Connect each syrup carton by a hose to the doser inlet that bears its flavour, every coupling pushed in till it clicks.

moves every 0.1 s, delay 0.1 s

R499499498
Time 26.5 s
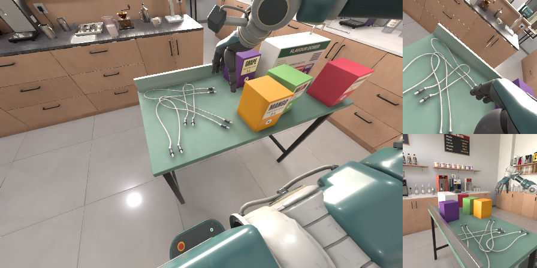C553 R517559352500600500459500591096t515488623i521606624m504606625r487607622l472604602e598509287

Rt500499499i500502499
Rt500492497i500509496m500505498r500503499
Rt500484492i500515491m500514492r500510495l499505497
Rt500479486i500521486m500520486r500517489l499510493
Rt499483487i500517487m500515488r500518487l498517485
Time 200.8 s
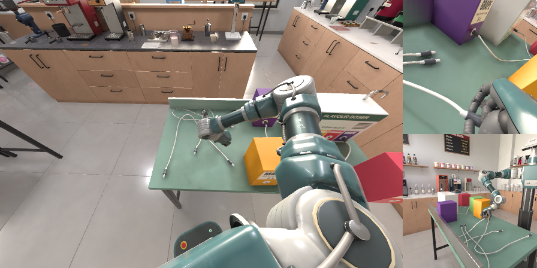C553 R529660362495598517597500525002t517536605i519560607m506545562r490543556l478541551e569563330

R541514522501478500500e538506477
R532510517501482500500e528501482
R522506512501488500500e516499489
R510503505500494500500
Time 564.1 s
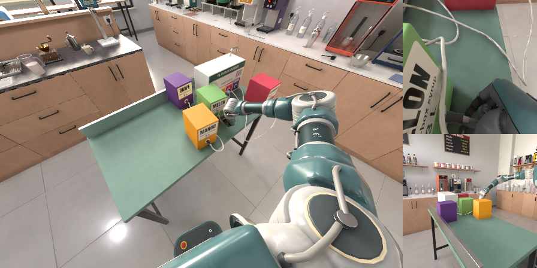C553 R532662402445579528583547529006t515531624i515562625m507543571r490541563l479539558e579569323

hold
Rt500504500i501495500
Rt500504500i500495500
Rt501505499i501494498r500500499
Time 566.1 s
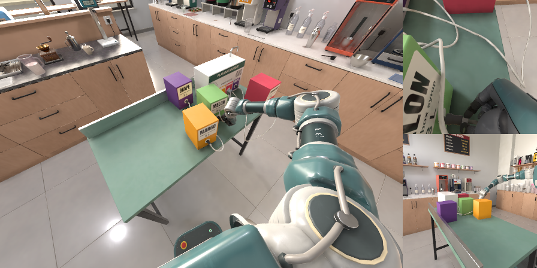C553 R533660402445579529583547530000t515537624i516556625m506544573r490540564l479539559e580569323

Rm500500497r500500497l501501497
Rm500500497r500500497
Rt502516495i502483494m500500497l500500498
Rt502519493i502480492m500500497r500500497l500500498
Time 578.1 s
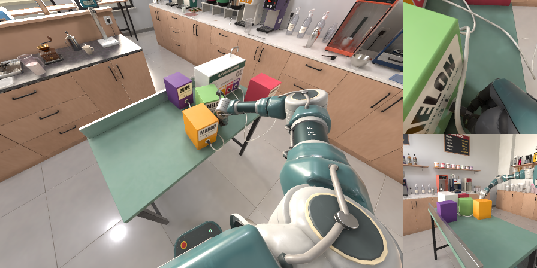C553 R520661400443579523580547537000t517547621i516564627m507544565r490542557l478542552e575570325

Rt498471503i499512499
Rt499476501i499512499m500499503r500500502
Rt499484499i499505499m500500502r500500502l500500502
Rt499489499i499500500r500500502
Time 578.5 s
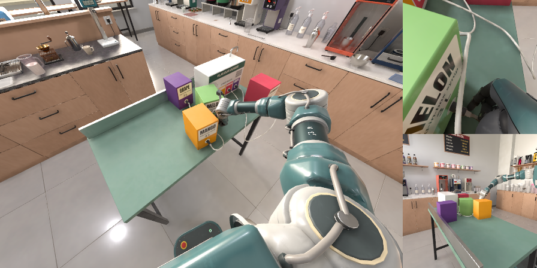C553 R520660400443579523580547538026t515518624i515575625m506543573r490541563l479539558e575570325

R499499498i500498501r500500502
R500499498t499496500i500498501r500500502
Rt499498500
Rt500500501r500499501
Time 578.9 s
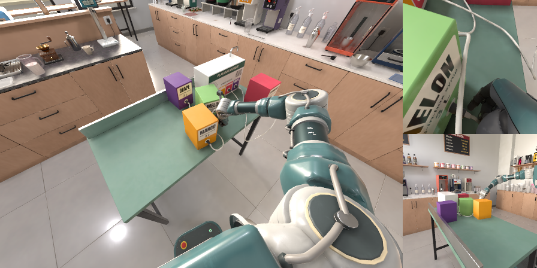C553 R520661400443579523580547538031t515513624i515574626m506543574r490541565l478539559e575570325

Rt500501501
Rt500502501
R499499499t500502500
hold
Rt500501500
hold
R501497497
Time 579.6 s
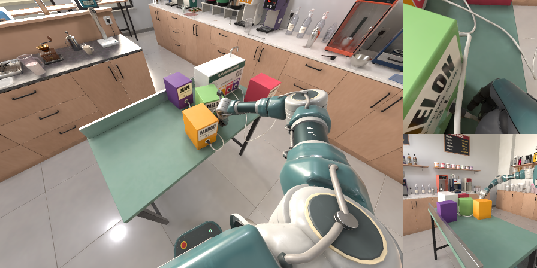C553 R520661400443579523580547538024t515519624i515574626m506543574r490540566l478539559e575570325

R503495495t501500500
R508491492t500499500
R512486489t500499500
R516482487
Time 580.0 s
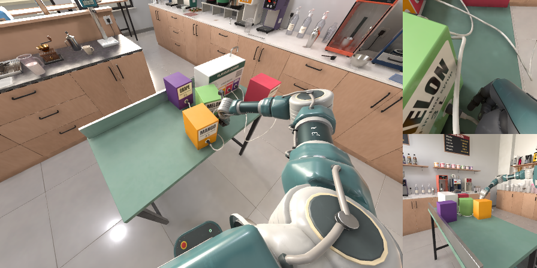C553 R523659399443579523580547538023t516521624i515574626m506543574r490540566l478539559e577569324

R517480485
R517478486500500499500
R515475490499499497500
R512470499498499492500t498497500
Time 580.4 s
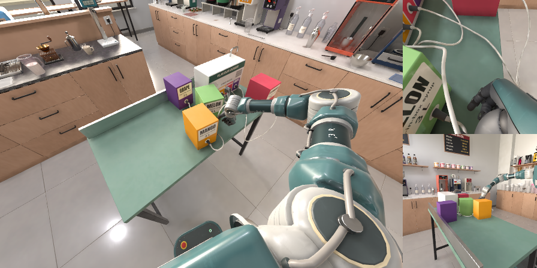C553 R530651394444579523581546537022t516522624i515574626m506543574r490540566l478539559e586565319

R509462512496499486500
R504456524493499480500t499500500e473480521
R501451533490500475500t500501500e456479529
R500449536489501473500e443479531
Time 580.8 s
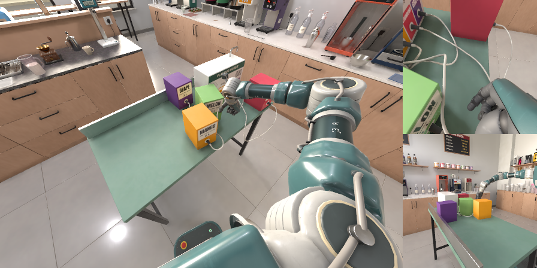C553 R534635400462591516588530536024t514519624i515574626m506543574r490540566l478539559e583558322

R500450534489502474500
R500458528490503478500
R500469519493503484500
R500482510496502490500
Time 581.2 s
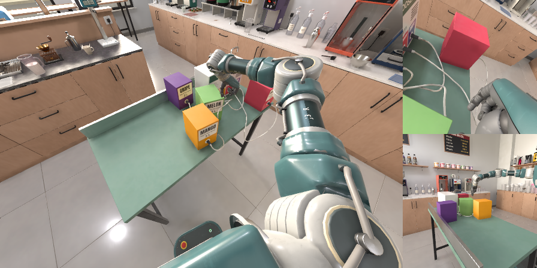C553 R536617413494600502595505530023t515520624i515574626m506543574r490540566l478539559e561551332

R501492503
hold
R500499499
hold
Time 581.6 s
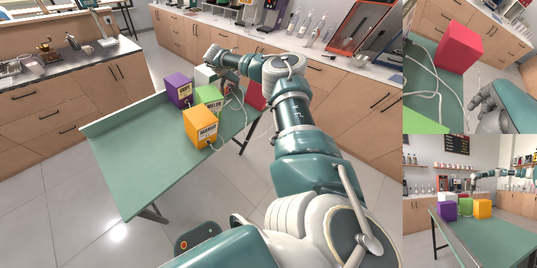C553 R536614415500600500596500529023t515520624i515574626m506543574r490540566l478539559e552550334

hold
B503500503
B512502510
B523504519
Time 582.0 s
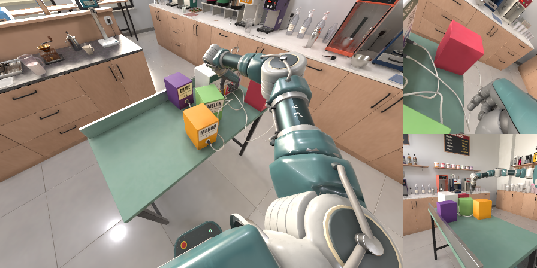C553 R536614415500600500596500529023t515520624i515574626m506543574r490540566l478539559e552550335

B532506525
B533506526
B527504521
B514502511
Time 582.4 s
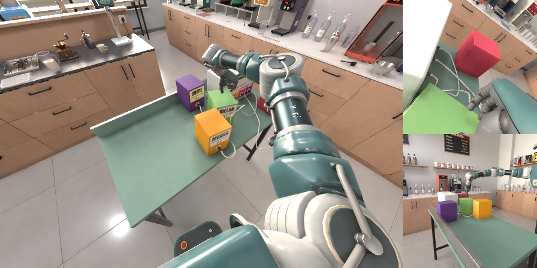C553 R536614415500600500596500529023t515520624i515574626m506543574r490540566l478539559e553551332

hold
hold
R501497495500500500500
hold
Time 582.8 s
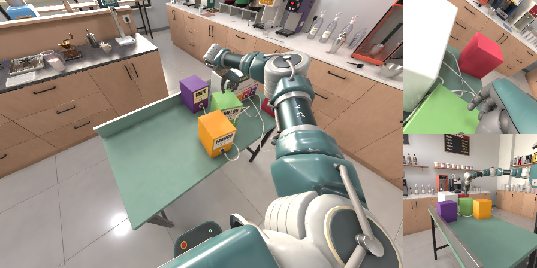C553 R537613414500600501596500529023t515520624i515574626m506543574r490540566l478539559e553550335

hold
hold
hold
hold
